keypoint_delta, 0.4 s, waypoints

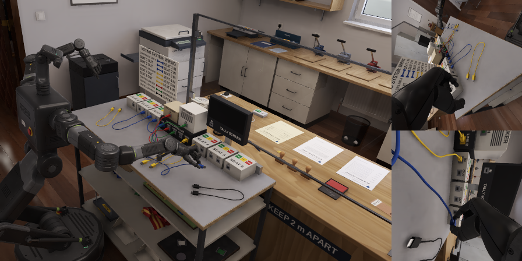R 108 992 1410, 74 62 -25, 32 1 95, 3, tips 16 33 124, 20 57 126, 6 45 63, -10 43 56, -22 41 51. L -597 867 2173, 26 94 23, -67 0 74, 20, tips 15 -22 124, 15 -71 126, 7 -43 74, -10 -40 66, -21 -39 59. Base. Camera 1941, 4 49 87, 100 -9 0

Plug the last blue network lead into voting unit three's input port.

R427408481557419549544422542t505522492i501478491m500500500r500500500l501500500 L500500500496500503502500496t500500500i500500500m500500500r500500500l500500499 B500500500
